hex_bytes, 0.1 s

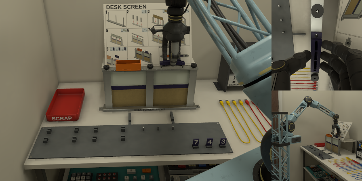R 161 500 1104, 0 100 5, -2 -5 100, 19, tips 0 -24 175, 30 19 177, 0 18 179, -30 20 177. Base. Camera 761, -1 52 86, 100 1 0

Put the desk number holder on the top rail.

8058068077C3803801F91800800800800800800800800800800800800800800800
